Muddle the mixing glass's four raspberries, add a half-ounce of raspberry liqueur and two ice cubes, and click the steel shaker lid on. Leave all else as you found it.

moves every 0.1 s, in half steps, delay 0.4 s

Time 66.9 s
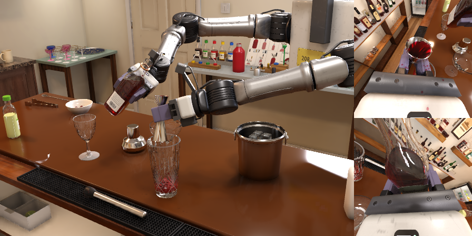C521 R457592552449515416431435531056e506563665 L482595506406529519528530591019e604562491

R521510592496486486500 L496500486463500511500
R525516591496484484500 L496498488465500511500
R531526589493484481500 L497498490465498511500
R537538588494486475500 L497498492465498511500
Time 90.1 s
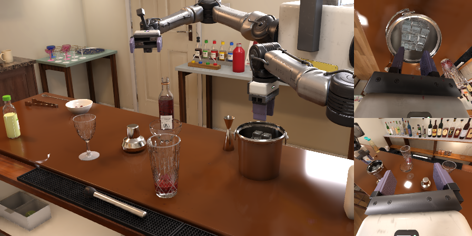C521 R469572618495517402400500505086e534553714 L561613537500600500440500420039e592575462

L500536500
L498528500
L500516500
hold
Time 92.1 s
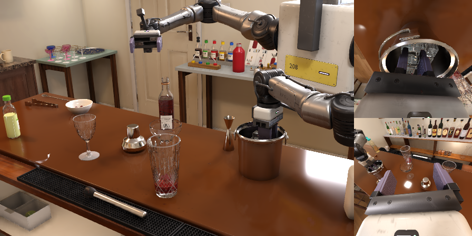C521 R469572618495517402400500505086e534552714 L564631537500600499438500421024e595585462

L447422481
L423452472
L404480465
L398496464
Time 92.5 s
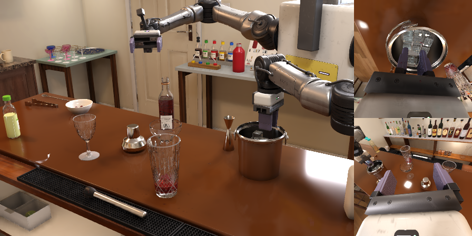C521 R469572618495517402400500505086e534552714 L564618537500600499438499421024e594577461

L396500464500500502500
L396502464
L396502464
L396502462e464492533
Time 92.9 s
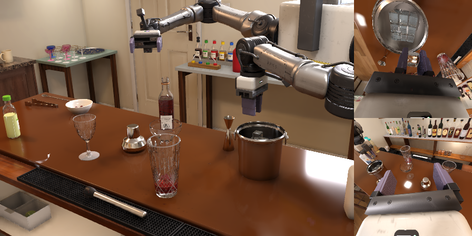C521 R469572618495517402400500505086e534552714 L548606531501600500438500421024e591569463

L396502462e459490540
L396502462e456490547
L396502464e453492555
L400502466e452490561
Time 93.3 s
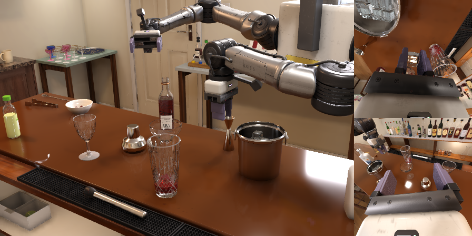C521 R469572618495517402400500505086e534552714 L525606523501600500438501421024e584569468

L411504468
L432502475
L455502484
L479502493
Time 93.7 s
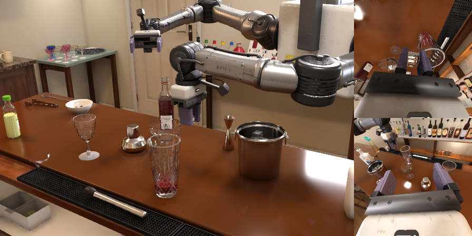C521 R469572618495517402400500505086e534552714 L502605515501600500438501421024e575567479

hold
hold
hold
L500518498
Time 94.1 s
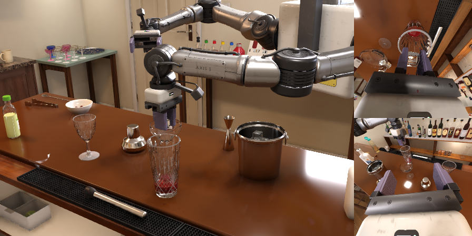C521 R469572618495517402400500505086e534552714 L487606510500600500438500421024e566565491

L500536498
L500552500
L500558500
L500562500
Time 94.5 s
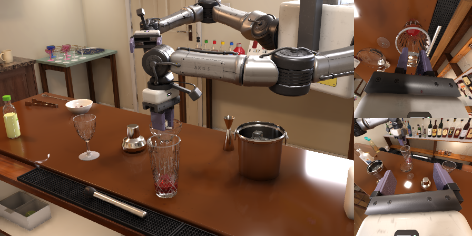C521 R469572618495517402400500505086e534552714 L486606510500600500438500421024e566565492

L500560500
L500550500
L500536500500500500510
L500520500500500500508
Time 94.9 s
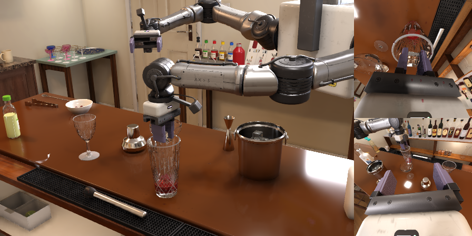C521 R469572618495517402400500505086e534552714 L486616510500600500438500421024e566571492

Le498496500
hold
hold
L500500500
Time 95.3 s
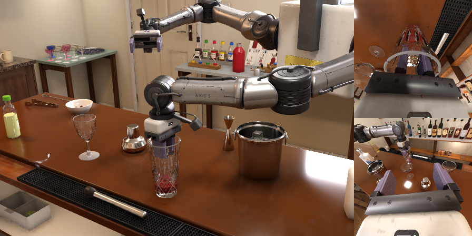C521 R469572618495517402400500505086e534552714 L486627510500600500438500421024e566577493

hold
hold
L500486500
L500470500
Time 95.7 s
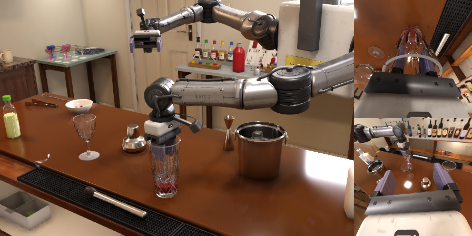C521 R469572618495517402400500505086e534552714 L486628510500600500438500421032e566577493

L500448500
L500432500
L500420500
R500502498500500500479 L502422498
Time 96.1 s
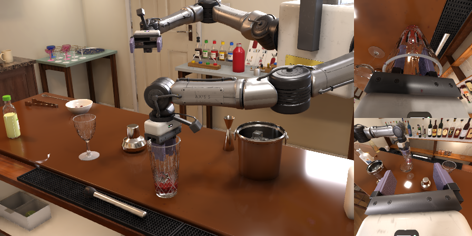C521 R469572618495517402400500505086e534552714 L486627510500600500438500421032e566576493

R499508492495498497500 L512452488
R496516484493494491500 L529486474e524490458
R494530473488490486500 L550506453e541500436
R488544459483488480500 L565508434e561506417
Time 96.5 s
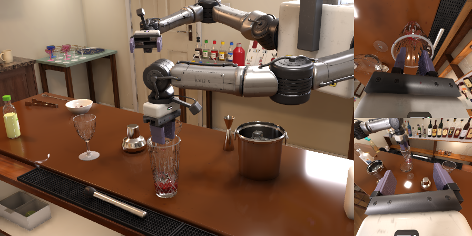C521 R469572618495517402400500505086e534552714 L486613510500600500438500421032e566569492

R484562442480484473500 L582510422500498500500
R482576430481482466500 L589510417
R479584424495486464500 L584508422502496498500
R478586426514490468500 L571508431
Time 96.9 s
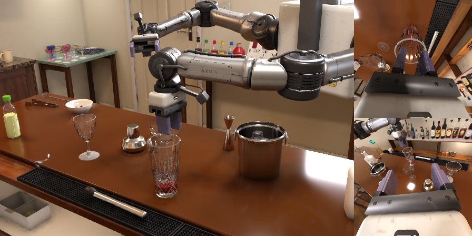C521 R468576615501512401400507500074e530558712 L492607504500600500438500421032e571566483

R479572440533498479500 L552506452500498500500
R484556456551504489500 L532504469e537494475
R486540474560508496500 L514502486e515496490
R490530483563510501500 Le506502497
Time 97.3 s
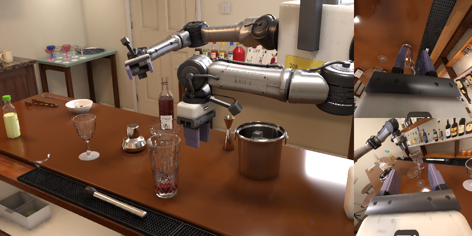C521 R464592601514500401405530487065e517579700 L511609486500600500440500420032e589569464

R490524489565510503500
R493526491565508503500
R491522493565508503500
R491524493565510503500 L500500500
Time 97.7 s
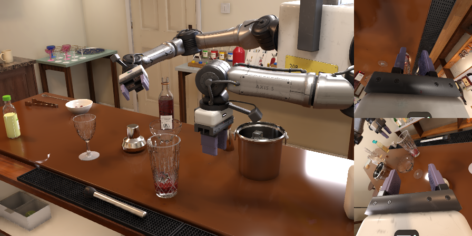C521 R460605590514531406410543500065e510582692 L519610479500600500441500420032e598569458

R491522493565510505500
R491520495563508505500e462478433
R491516495559508504500
R494514497553508503500
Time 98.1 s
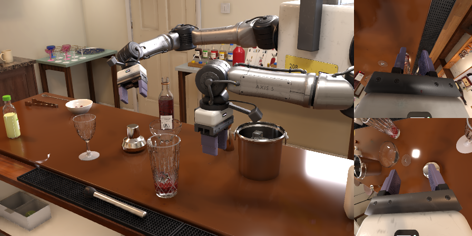C521 R458610588508572431409534525065e504577685 L519610479500600500441500420032e598569458

R495510497543506502500
R495508497533504501500
R498506498524502501500
R500504498514502500500
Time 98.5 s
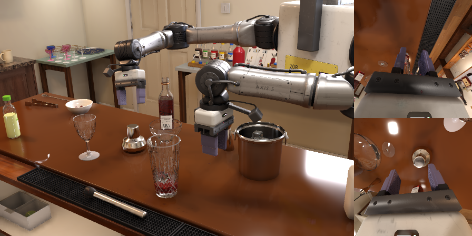C521 R456615586502596471411515543065e496572671 L519610479500600500441500420032e598569458

R500502500506500501500
R500500500502500500500
hold
R500500500500500500500
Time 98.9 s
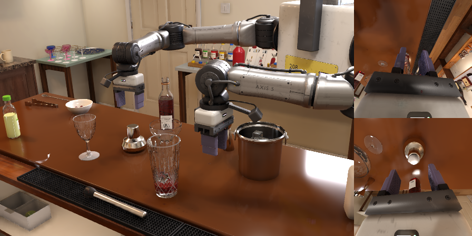C521 R455617586500600497413502549065e493571660 L519610479500600500441500420032e598569458

hold
Re500484502
Re498468498
Re500462498 Le500502500
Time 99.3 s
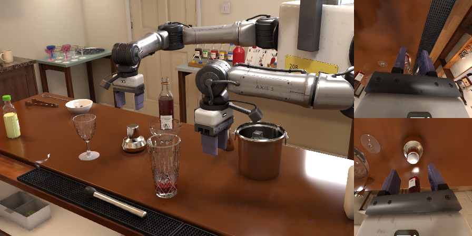C521 R455617586500600500413500549065e492571659 L519610479500600500441500420032e598569458

Re499464496
Re499464494
Re502468498
hold
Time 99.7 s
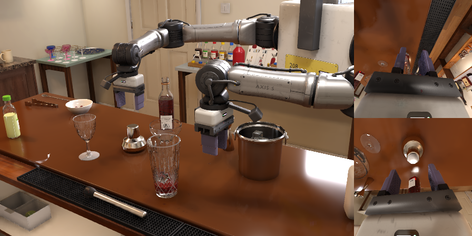C521 R455617586500600500413500549065e492567659 L519610479500600500441500420032e598569458

hold
hold
hold
hold
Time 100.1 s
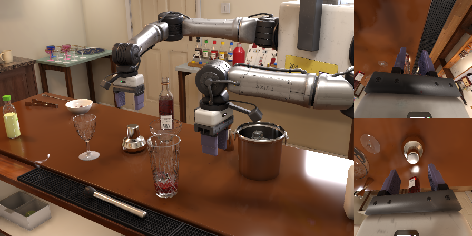C521 R455617586500600500413500549065e492559658 L519610479500600500441500420032e598570458

R500516500
R500534500
R502556502
R501572504
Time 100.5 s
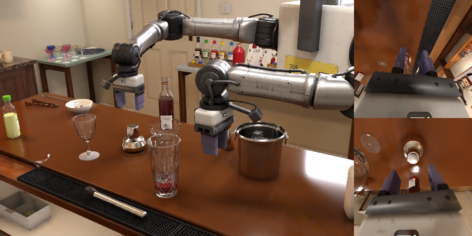C521 R455617586500600500413500549065e492559658 L519610479500600500441500420032e598570458

R501570504
R500558502
R500548500
R500544500
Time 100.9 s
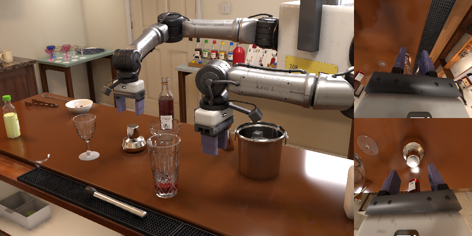C521 R456624586500600500413500549065e492562657 L519610479500600500441500420032e598570458

R500538500
R500532500
R500518500
hold
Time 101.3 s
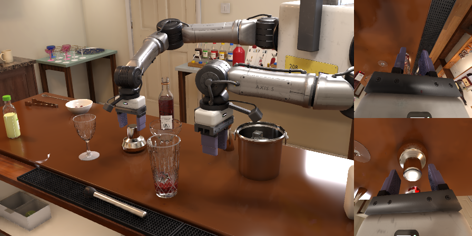C521 R456637586500600500413500549065e491568656 L519610479500600500441500420032e598570458

hold
R500498500500500500460
R500500500500500500460
R500500500500500500460
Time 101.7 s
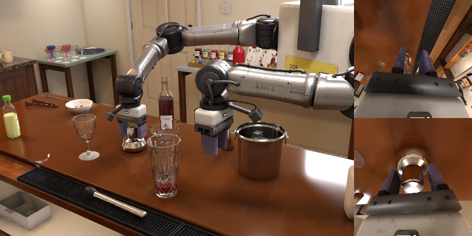C521 R456644586500600500413500549065e491571655 L519610479500600500441500420032e598570458

hold
R500500500500500500460
R500500500500500500460
R500500500500500500490
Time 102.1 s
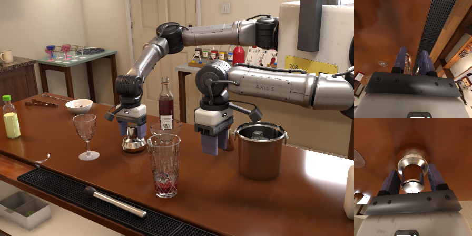C521 R456644586500600500413500549065e491571655 L519610479500600500441500420032e598570458

R500500500500500500490
R500500500500500500490
hold
hold
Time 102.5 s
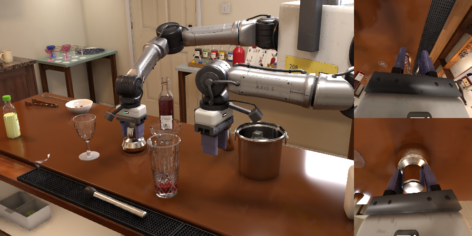C521 R456644586500600500413500549047e491571655 L519610479500600500441500420032e598570458

hold
hold
R500482500e500482502
R500460498e501478506
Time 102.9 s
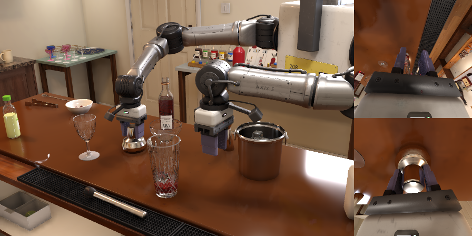C521 R456644586500600500413500549047e491571655 L519610479500600500441500420032e598570458

R501432490e499468504
R508414483500500500500
R512400468
R515400460
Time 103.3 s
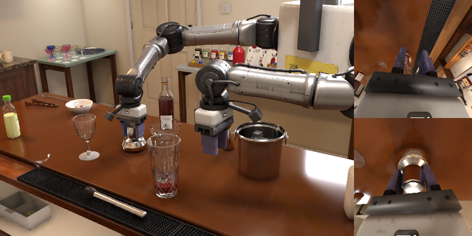C521 R456643586500600500413500549047e491570655 L519610479500600500441500420032e598569458

R518402455
R520402453
R523408446
R525418436
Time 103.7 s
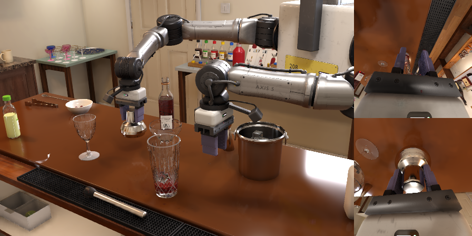C521 R457625583500600500413500549047e491562655 L519610479500600500441500420032e598569458

R530434425e499460436
R534446414
R537464406
R541482401
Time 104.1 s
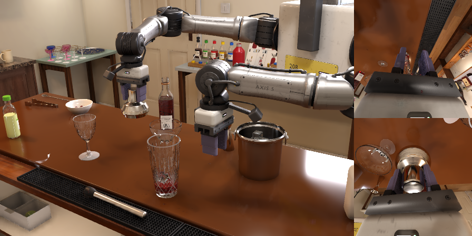C521 R462604572500600500413500549047e491554648 L519610479500600500441500420032e598569458

R540494399
R540498399
R540498399
R540498399
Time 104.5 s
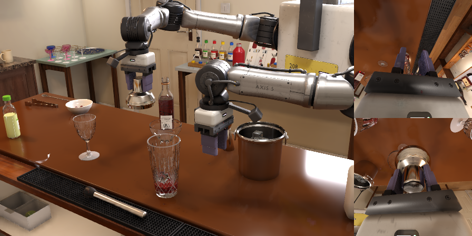C521 R469592553500600500413500549047e491547632 L519610479500600500441500420032e598569458

R539500404
R536500412
R527500436
R516500459
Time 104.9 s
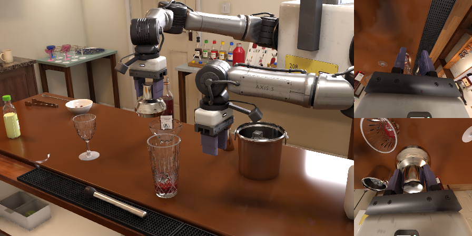C521 R478591531500600500413500549047e494546611 L519610479500600500441500420032e598569458

R507498481
hold
hold
R498500500
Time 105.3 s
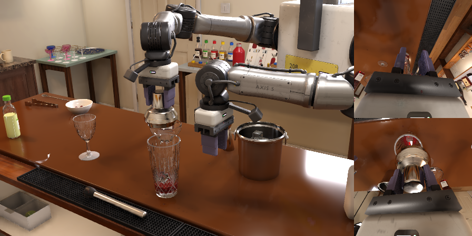C521 R486591512500600500413500549047e500547593 L519610479500600500441500420032e598569458

hold
hold
R500512500
R498526500
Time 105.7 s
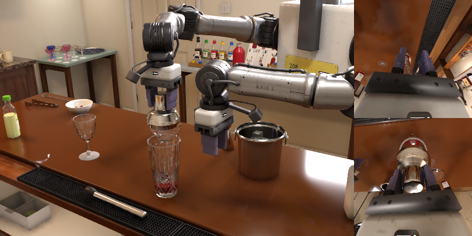C521 R487591510500600500413500549047e502547590 L519610479500600500441500420032e598569458

R498538500
R498540500
R500532498
R500522498e500506500
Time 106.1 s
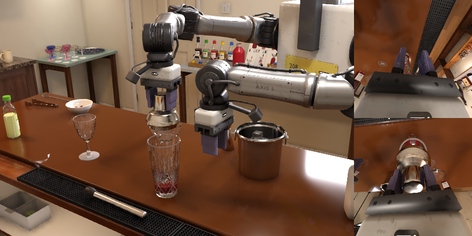C521 R487592510500600500413500549047e502548590 L519610479500600500441500420032e598569458

R500512500
hold
hold
R500500500
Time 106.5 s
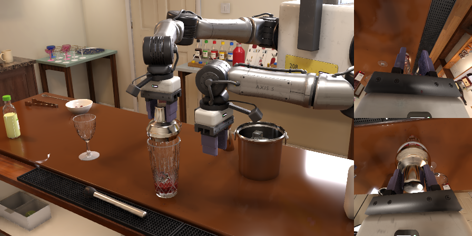C521 R486600510500600500413500549047e501552590 L519610479500600500441500420032e598569458

R500504500
R500508500
R500510500
R500510500
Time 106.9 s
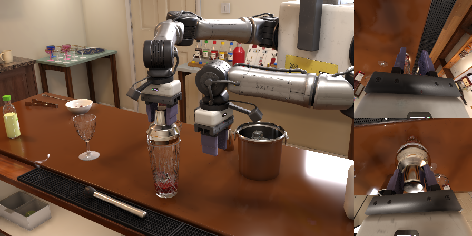C521 R486602510500600500413500549047e501552590 L519610479500600500441500420032e598569458

R500510500
R500510500
R500510500
R500510500
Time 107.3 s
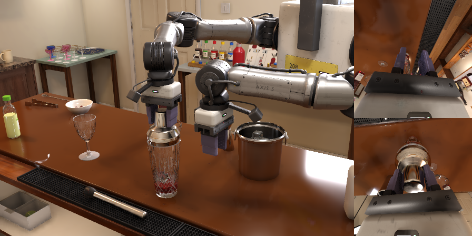C521 R486603510500600500413500549047e501553590 L519610479500600500441500420032e598569458

hold
R500500502
hold
R500500500
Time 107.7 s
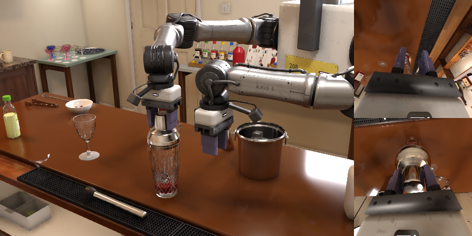C521 R486605510500600500413500549047e501554590 L519610479500600500441500420032e598569458

hold
hold
hold
hold
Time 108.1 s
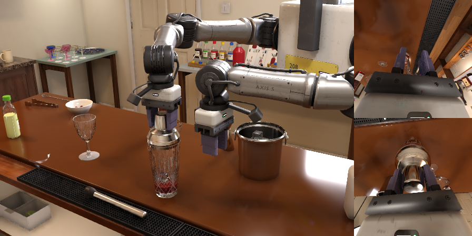C521 R486605510500600500413500549047e500554590 L519610479500600500441500420032e598569458

R500504502
R500508502
R503514504
R503518504
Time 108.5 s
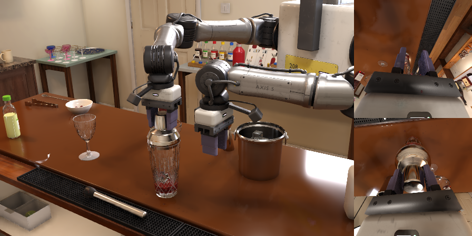C521 R486605510500600500413500549047e501554590 L519610479500600500441500420032e598569458

R503522504
R503526506
hold
hold
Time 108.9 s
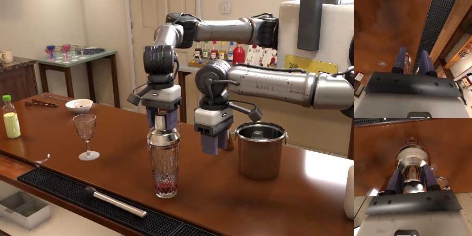C521 R486605510500600499413500549047e500554591 L519610479500600500441500420032e598569458

hold
hold
hold
R503516504
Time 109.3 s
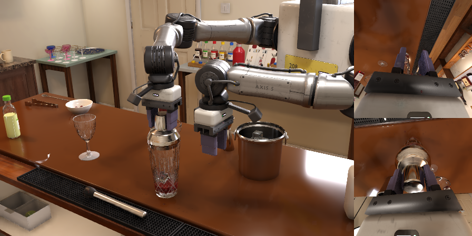C521 R486605510500600499413500549047e500554591 L518610479500600500441499420032e598569458

R501510504
R500504502
R500500502502500500521
R500498500502500500500
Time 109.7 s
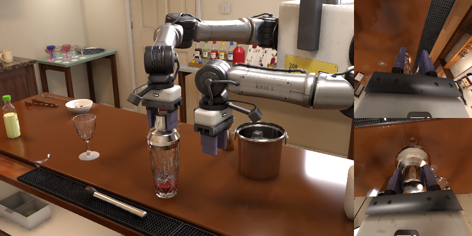C521 R486605510499600499413500549047e500554591 L518610479500600500441500420032e598569458

hold
hold
hold
hold
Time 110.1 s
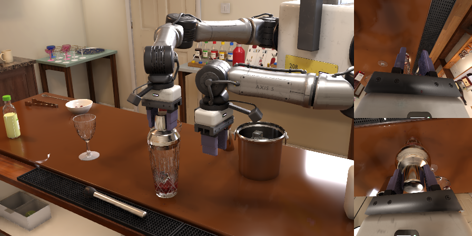C521 R486605510500600499413500549047e500554591 L519610479500600500441500420032e598569458

R500498500
R500488500
R500472500
R500452500
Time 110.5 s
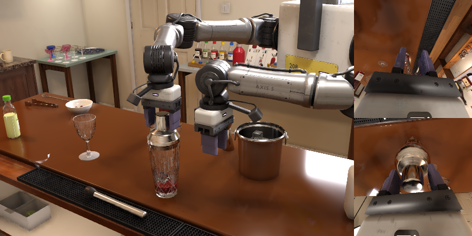C521 R486605510500600500413500549068e501554590 L519610479500600500441500420032e598569458

R498434502
R498424512
R497420525
R497430535
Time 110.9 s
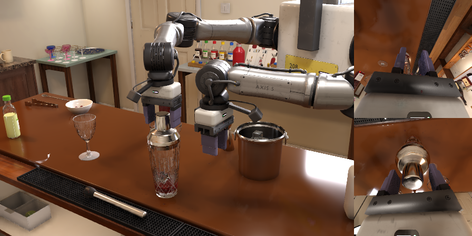C521 R486602510500600500413500549068e501553590 L519610479500600500441500420032e598569458

R497444539
R499462533
R499476522
R499490510
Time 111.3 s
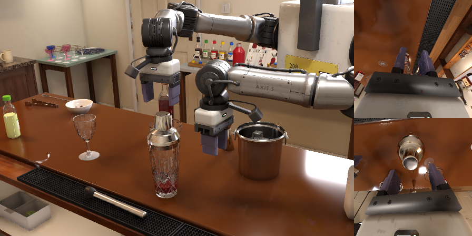C521 R486586513500600500413500549068e501544593 L519610479500600500441500420032e598569458

hold
hold
hold
hold
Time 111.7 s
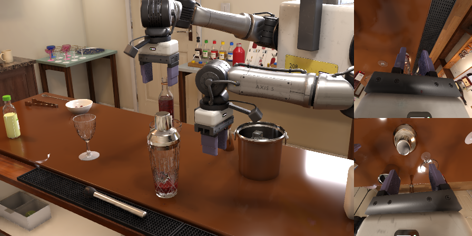C521 R486577519500600500413500549068e499539600 L519610479500600500441500420032e598569458

hold
hold
hold
hold
